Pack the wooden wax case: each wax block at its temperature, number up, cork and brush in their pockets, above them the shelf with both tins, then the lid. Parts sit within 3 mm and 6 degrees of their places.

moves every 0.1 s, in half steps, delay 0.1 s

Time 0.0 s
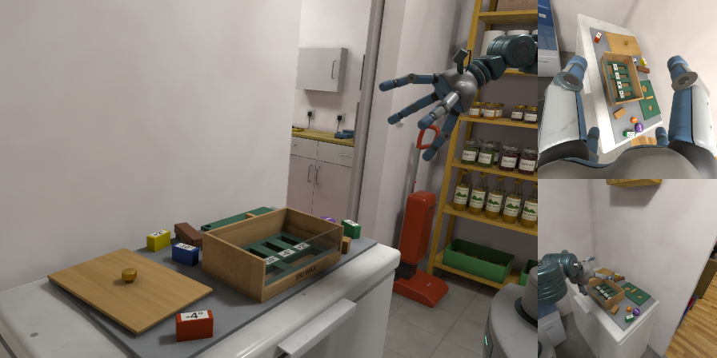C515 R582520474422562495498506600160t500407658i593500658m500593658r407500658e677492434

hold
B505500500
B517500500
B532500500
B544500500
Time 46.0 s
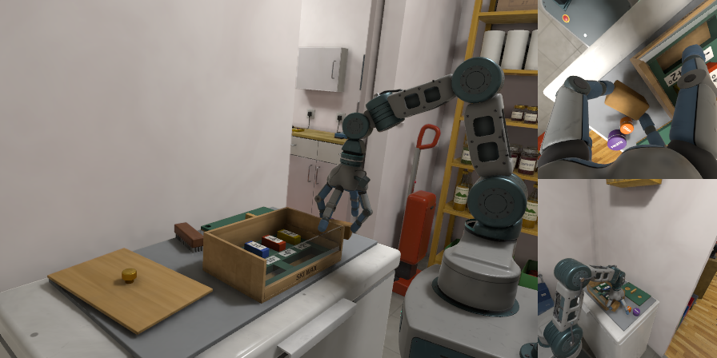C515 R557591506491599494417496556066t500458657i610500649m500543657r388500647e618495475

R484412479511488504500i495500503r505500503
R471432465520478509500r507500504
R461456455524474511500i496500502
R461474452523474513500
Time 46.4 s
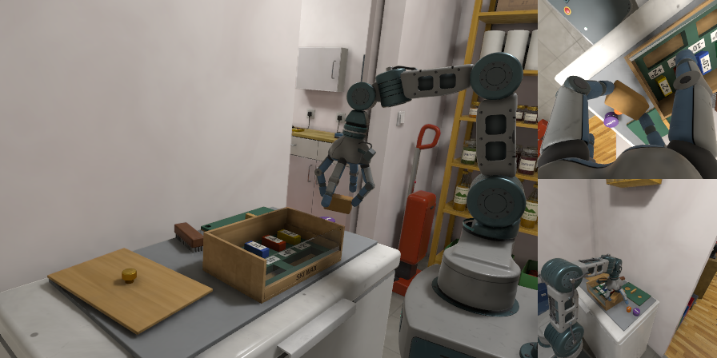C515 R554573502488599501413489548066t500458657i604500653m500543657r394500651e625493470

R458488453523472513500r504500503
R458494453521470512500i497500501r504500503
R459498451517468510500r505500503
R461500452517466507500
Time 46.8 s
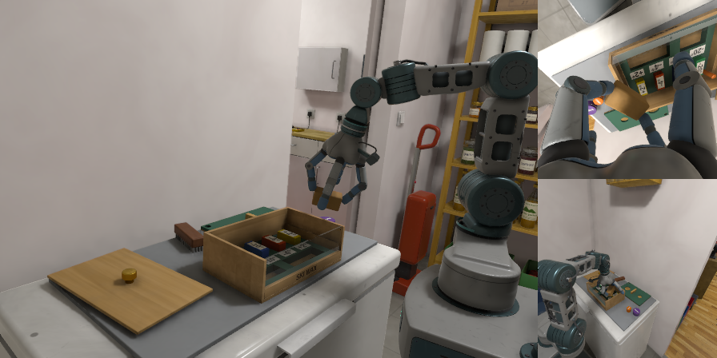C515 R545569492477596514407474526066t500458657i600500655m500543657r399500654e628492467

R458500453513464505500i498500501r502500500e485498498
R456500452510464503500
R458500453507464499500
R456500452504462498500
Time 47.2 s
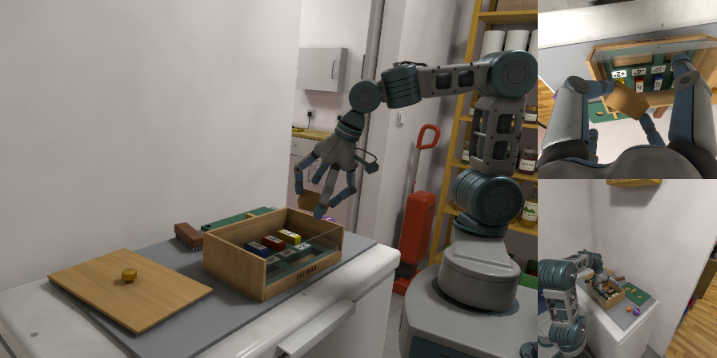C515 R536569482470594517405469499066t500458657i598500656m500543657r403500656e625492467

R455498454499462495500
R457498455496464491500
R457502455494464487500
R456506456492466486500
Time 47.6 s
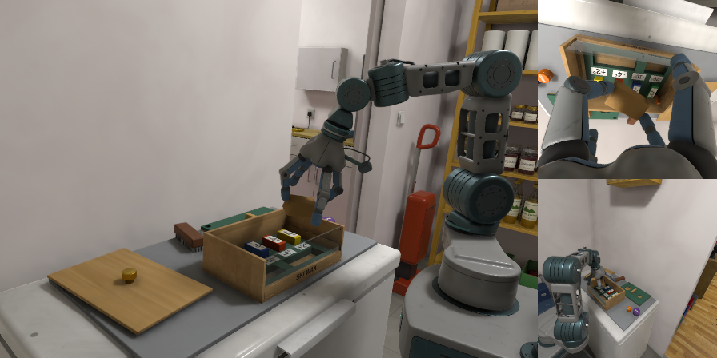C515 R527569472470595509408473473066t500458657i597500656m500543657r403500655e617493468

R458512457490468485500
R459520458488468484500
R462536462485468482500
R466552467485472482500
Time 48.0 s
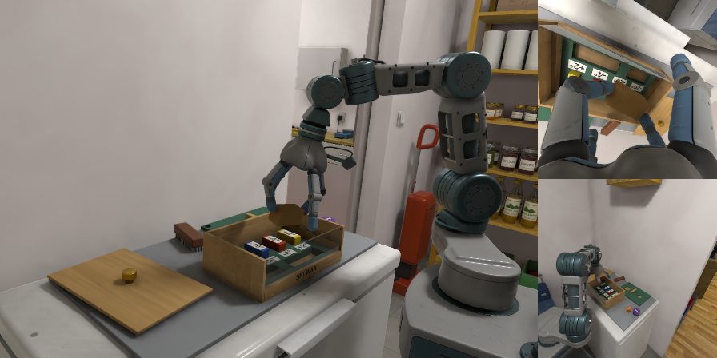C515 R518571462480598496414481452066t500458657i597500656m500543657r403500655e601495470

R473566475489480487500
R480572482493486492500
R489566487e467526497
R496554495e486520497
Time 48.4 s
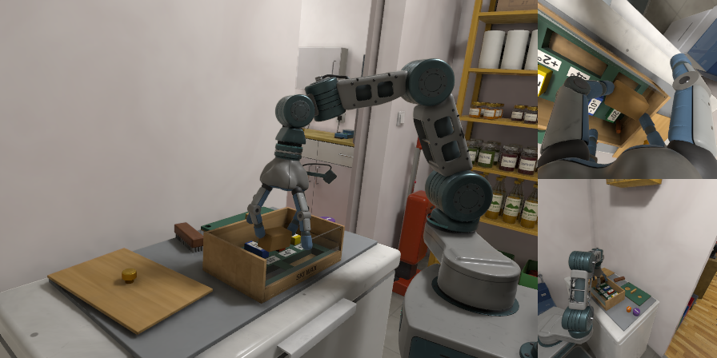C515 R512584456493599486421485440066t500458657i597500656m500543657r403500655e585499471

R501530498e492508498
hold
hold
hold
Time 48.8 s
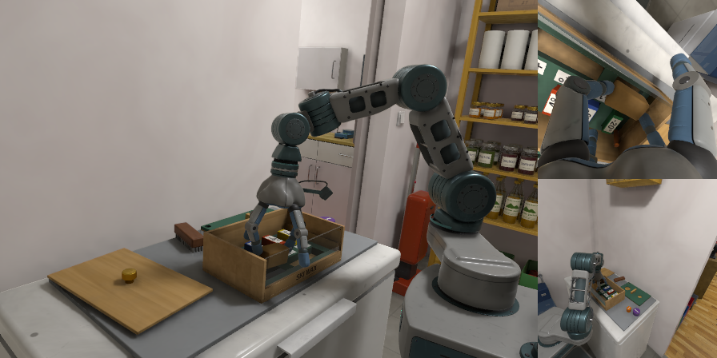C515 R511592456493599485422485440066t500458657i597500656m500543657r403500655e583502471

hold
hold
R499506497
R498514496
R498520496
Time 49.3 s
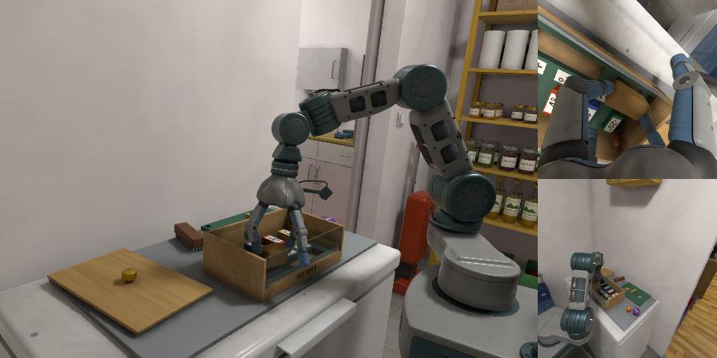C515 R511592456493599485422485440066t500458657i597500656m500543657r403500655e583502471

R499520497
R499520497
R498520499
R500520500
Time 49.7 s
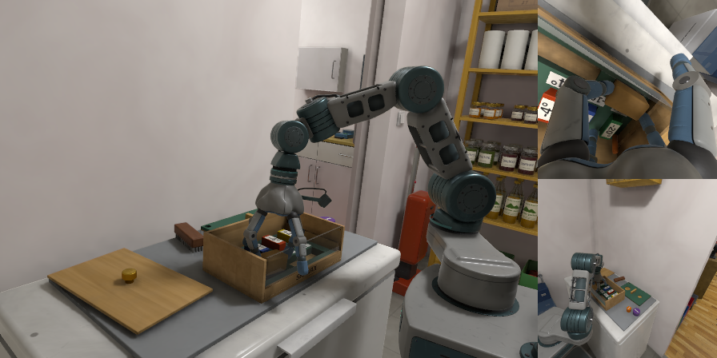C515 R511596455493599485422485440066t500458657i597500656m500543657r403500655e581503470

R500518500t500509498m500485496
Rt500503499m500495499
Rt500499500m500501500
Rt500497500m500503500
